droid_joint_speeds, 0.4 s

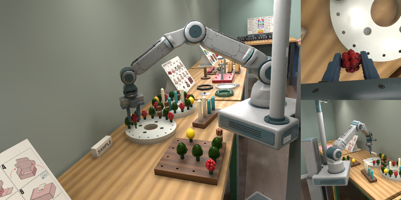R joints -51 53 15 70 -19 59 84, 409 541 134, 8 -3 -100, -24 -97 1, 34. Torso joints 613. Base. Camera -548 968 559, 83 -46 -31, -52 -85 -12

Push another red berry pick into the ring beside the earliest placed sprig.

[0.12, 0.41, -0.04, -0.72, 0.02, 0.27, -0.29, 0.78, 0.000, 0.000, 0.000, 0.000]
